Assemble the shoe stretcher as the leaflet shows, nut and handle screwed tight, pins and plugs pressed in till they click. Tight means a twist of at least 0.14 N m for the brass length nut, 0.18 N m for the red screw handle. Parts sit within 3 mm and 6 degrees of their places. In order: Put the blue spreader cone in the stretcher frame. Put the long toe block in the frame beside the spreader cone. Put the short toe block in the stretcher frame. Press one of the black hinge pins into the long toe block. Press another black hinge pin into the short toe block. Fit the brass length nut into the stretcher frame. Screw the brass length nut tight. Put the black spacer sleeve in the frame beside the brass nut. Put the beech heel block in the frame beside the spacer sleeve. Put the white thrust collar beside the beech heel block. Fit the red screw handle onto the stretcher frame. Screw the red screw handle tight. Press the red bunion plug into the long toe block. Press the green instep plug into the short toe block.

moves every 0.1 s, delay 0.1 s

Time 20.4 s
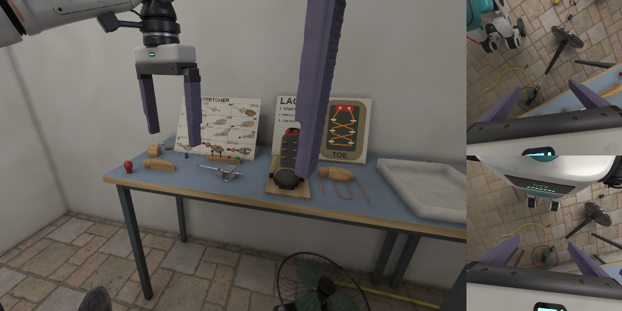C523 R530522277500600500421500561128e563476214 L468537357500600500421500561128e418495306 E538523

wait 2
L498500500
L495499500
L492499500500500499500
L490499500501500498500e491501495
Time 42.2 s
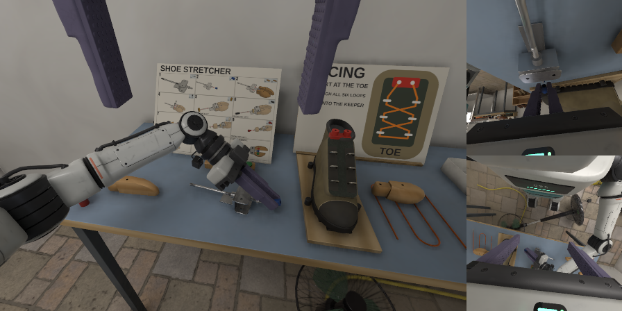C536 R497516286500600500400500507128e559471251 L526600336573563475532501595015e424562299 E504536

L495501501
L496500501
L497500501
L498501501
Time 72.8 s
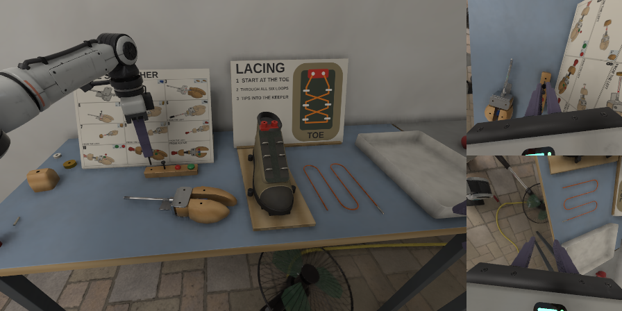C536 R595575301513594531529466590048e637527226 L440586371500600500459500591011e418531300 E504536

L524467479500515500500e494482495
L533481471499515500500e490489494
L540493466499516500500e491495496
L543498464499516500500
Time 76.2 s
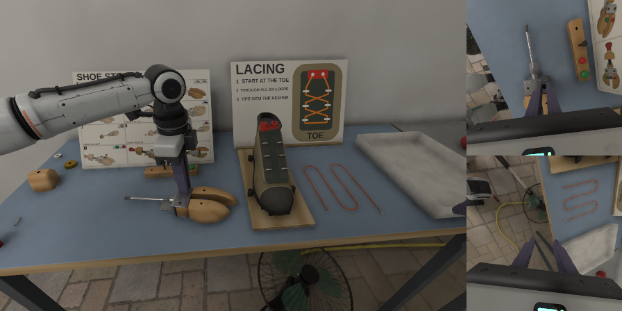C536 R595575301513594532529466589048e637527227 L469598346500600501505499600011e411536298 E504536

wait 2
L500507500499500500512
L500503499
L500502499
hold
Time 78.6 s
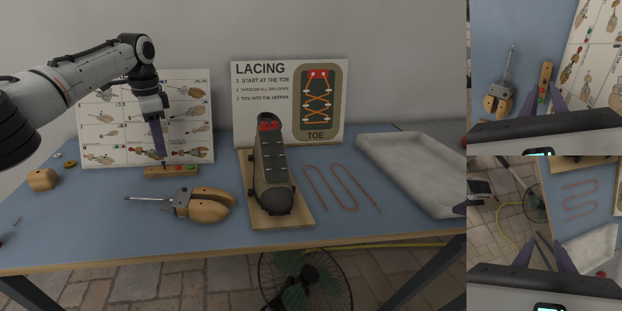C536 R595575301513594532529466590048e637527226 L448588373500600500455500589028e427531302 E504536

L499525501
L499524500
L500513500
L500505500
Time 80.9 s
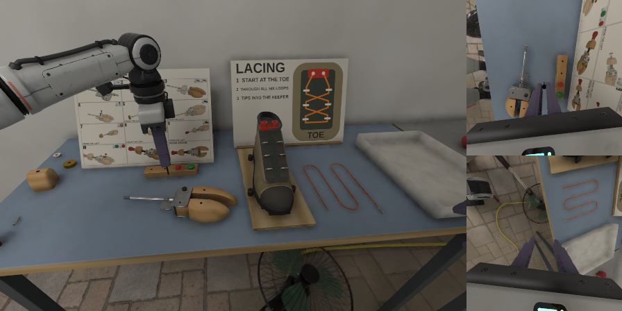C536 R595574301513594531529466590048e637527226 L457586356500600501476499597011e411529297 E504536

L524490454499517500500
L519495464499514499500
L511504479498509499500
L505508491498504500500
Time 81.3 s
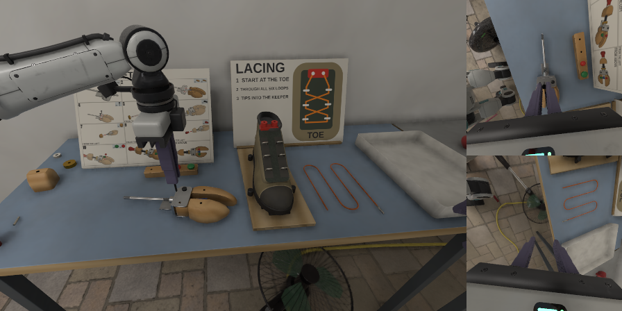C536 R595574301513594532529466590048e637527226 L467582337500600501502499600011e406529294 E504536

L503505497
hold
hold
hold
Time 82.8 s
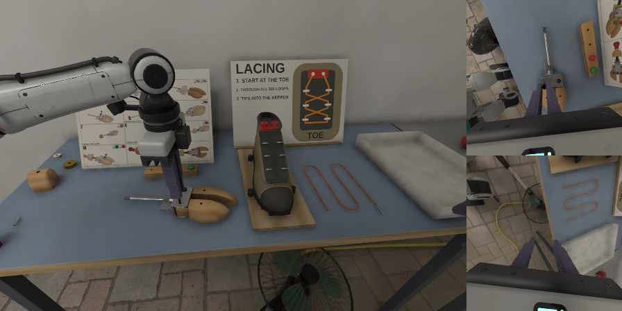C536 R595575301513594531529466590048e637527226 L468590335500600500505500600011e405532295 E504536

L500514500
L500517500
L500517500
L500515500
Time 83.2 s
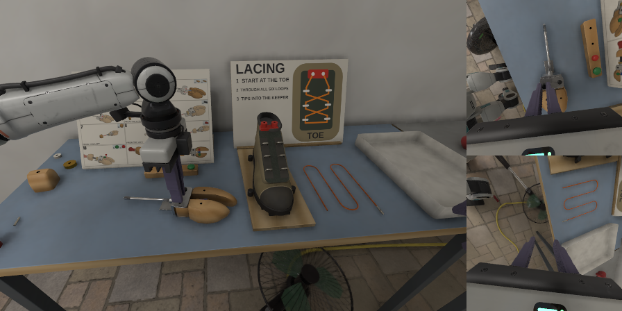C536 R595575301513594532529466590048e637527226 L468594335500600500505500600011e405534295 E504536

L500517500
L500516500
L500515500
L500511500
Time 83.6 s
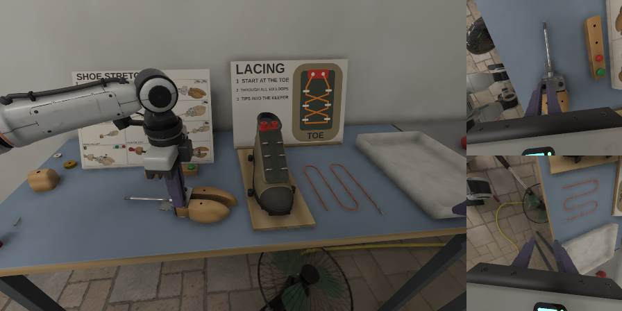C536 R595575301513594532529466590048e637527227 L468598335500600500505500600011e405536295 E504536

hold
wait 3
L500506500500500500512
L500502500
L500501500
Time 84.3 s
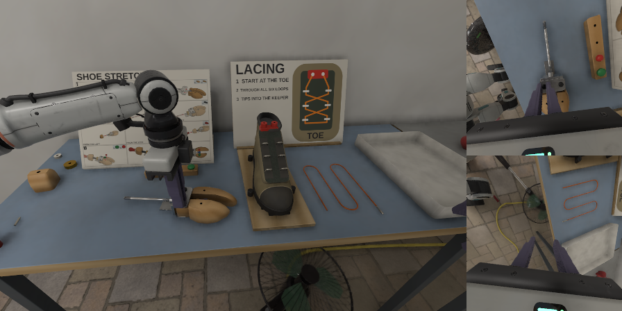C536 R595575301513594532529466590048e637527227 L468598335500600500505500600011e405536295 E504536

hold
hold
hold
hold
L498485500500500500533
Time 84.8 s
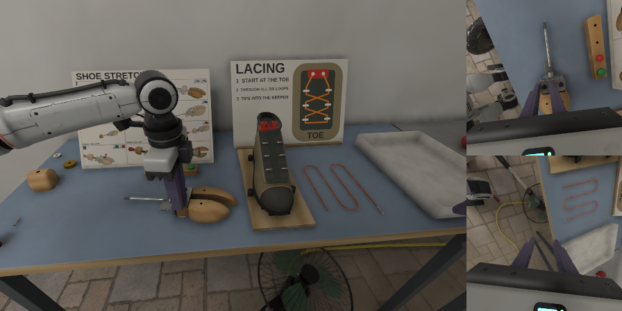C536 R595575301513594532529466590048e637527226 L468598335500600500505500600023e405536295 E504536

L492472502500502501500e498485497
L473478507504509505500e489485492
L453491511508517509500
L440498514510522511500
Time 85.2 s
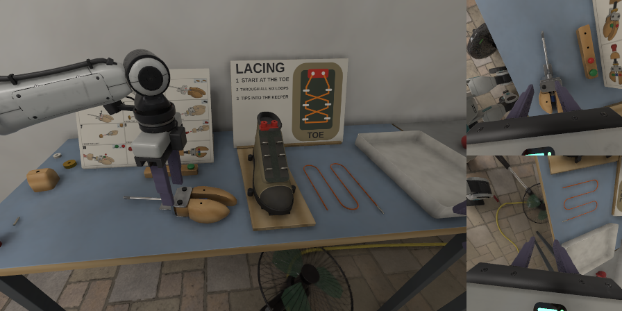C536 R595575301513594531529466590048e637527226 L463590336497600503511498599056e402531293 E504536

L435500516510523512500
L434500517510523513500
L434499517511524513500e464501465
L434499516511524513500
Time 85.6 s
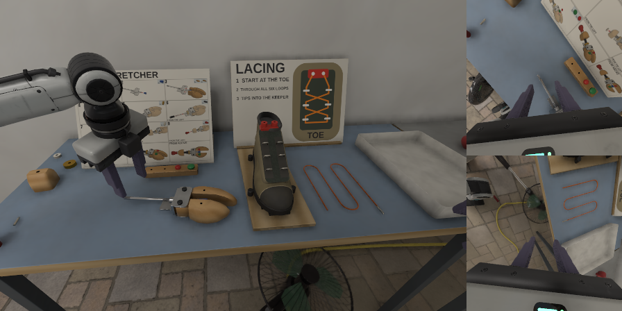C536 R595575301513594532529466590048e637527226 L435589343484596521545488588056e388532282 E504536

L435499516510524512500
L435499517510524512500
L436499517511524513500
L437498516511524513500
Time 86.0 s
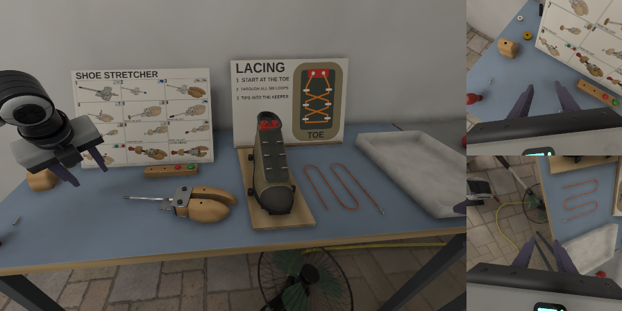C536 R595574301513594532529466590048e637527226 L406588350479588543576487564056e373535263 E504536

L438498517511523513500
L444499521511522512500
L453501525509520510500
L466503530506512506500
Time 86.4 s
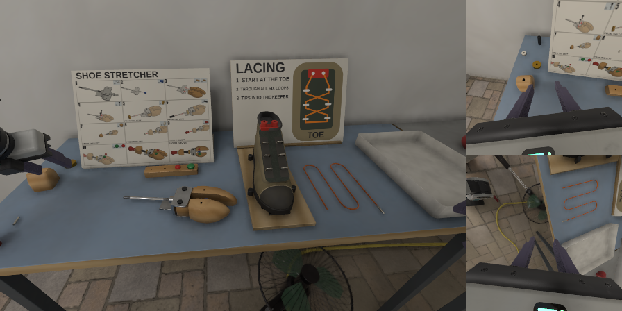C536 R595574301513594532529466590048e637527226 L379588358482575564595496531056e365540244 E504536

L478506534
L488508540e511495534
L492509542500500500500e515494539
L494508539
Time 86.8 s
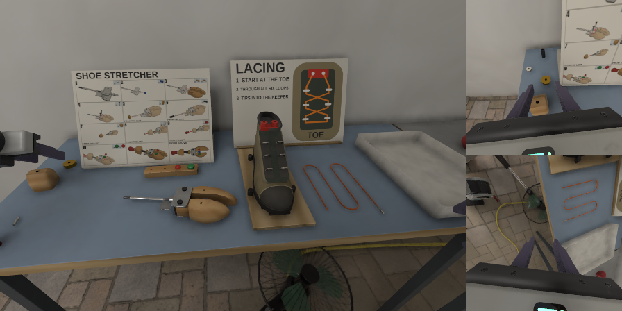C536 R595575301513594532529466590048e637527226 L367591372485571569598500521056e367541251 E504536

L496506533
L499503520
hold
hold
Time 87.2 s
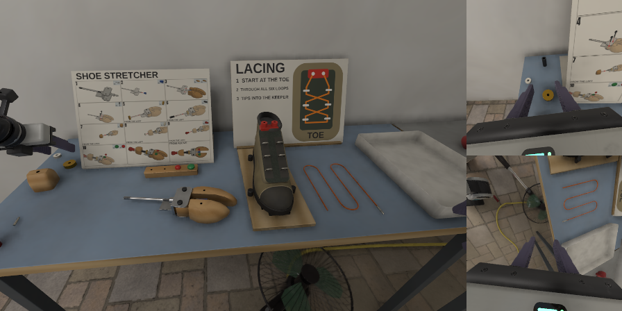C536 R595575301513594531529466590048e637527226 L365593385485571569598500521056e373540264 E504536

L502500501
hold
hold
hold
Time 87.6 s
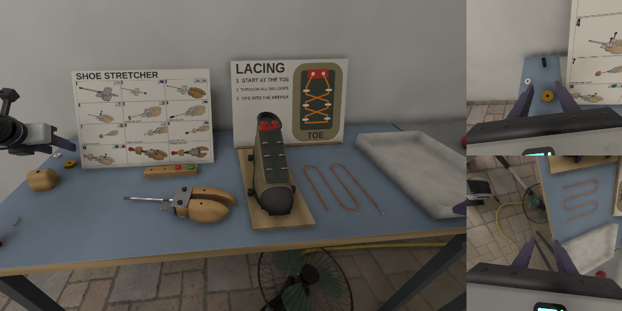C536 R595575301513594532529466590048e637527226 L365593385485571569598500521056e373540264 E504536

L502512500
L503524500
L503525499
L502519499
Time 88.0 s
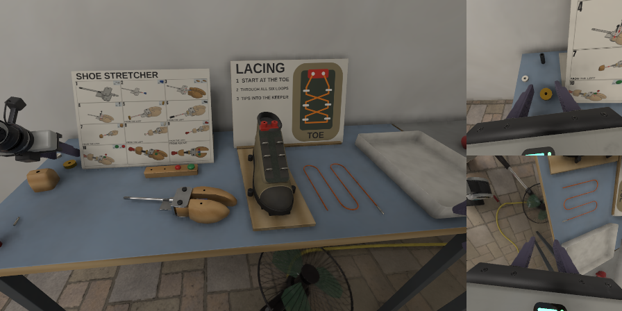C536 R595575301513594531529466590048e637527226 L366600385485571569598500521056e373541264 E504536

L501513500
L500509500
L500505500
hold
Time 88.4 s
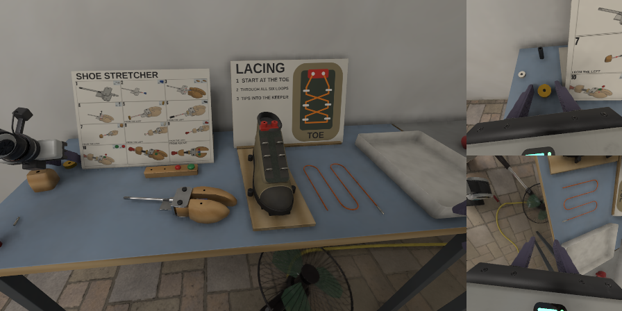C536 R595575301513594532529466590048e637527226 L366605385485571569598500521056e374543265 E504536

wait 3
L500499500500500500460
L500499500500500500460
L499500500500500500460
L499500500500500500460
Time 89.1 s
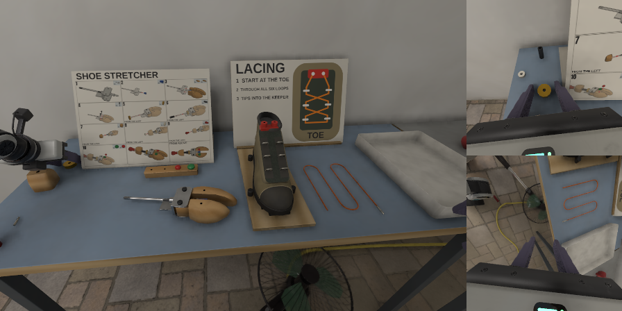C536 R595575301513594532529466590048e637527226 L366605385485571569598500521044e374543265 E504536

L500500500500500500490
L500500500500500500490
L501494499500499500490
L501484498499498499500
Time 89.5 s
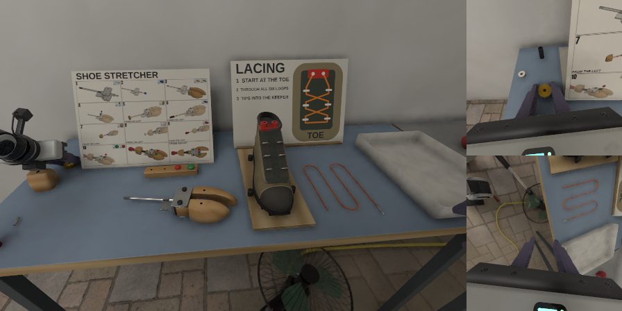C536 R595575301513594532529466590048e637527226 L366605385485571569598500521033e374543265 E504536

L504472496495494498500
L508464493491489496500
L511460490488485495500e512477516
L511459489487484495500
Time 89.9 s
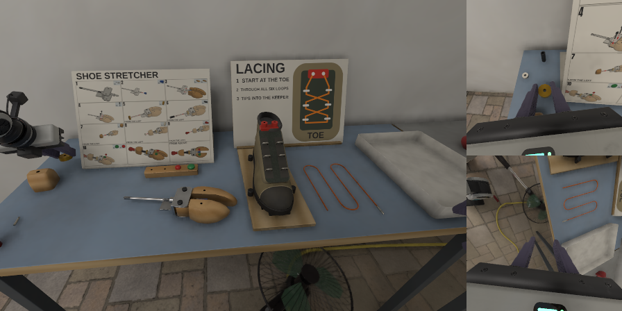C536 R595575301513594531529466590048e637527226 L368595383482576562595498530033e374540266 E504536

L512461488487483495500
L515465487487483495500
L520471484488484494500
L526479480490484492500
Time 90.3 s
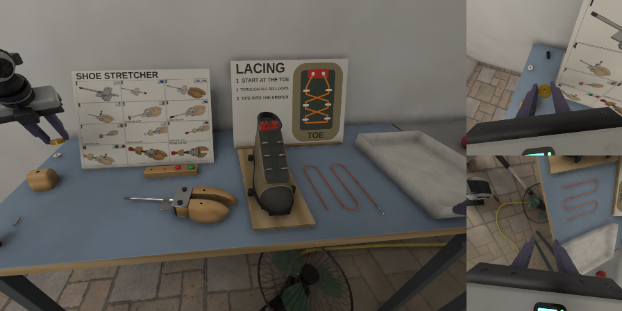C536 R595575301513594531529466590048e637527226 L373578378476588541585499553033e383529276 E504536

L532488477491484490500
L537495475491484489500
L539499474491484489500
L541501473491484489500e505495503
